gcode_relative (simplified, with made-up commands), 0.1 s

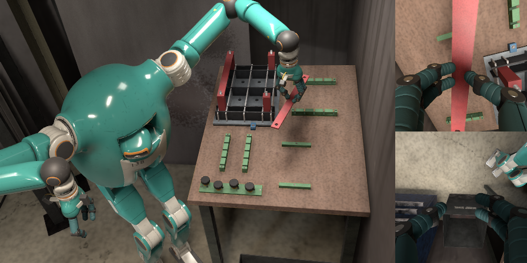R 310 -322 258, 0 0 -100, -68 73 0, 39, tips 0 -29 146, 12 27 147, -12 27 147. L 365 509 204, 5 2 -100, -95 -31 -5, 11, tips 0 13 144, 12 -15 146, -12 -16 146. Base. Camera 1148 -449 1267, -60 40 -69, 66 73 -14

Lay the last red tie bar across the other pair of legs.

T1 G91 G1 X0.0 Y0.0 Z0.0 A0.0 B0.0 C0.0 S39.5
T2 G91 G1 X0.0 Y0.0 Z0.0 A0.0 B0.0 C0.0 S0.0
M100 (base) -5.6 6.3 3.2
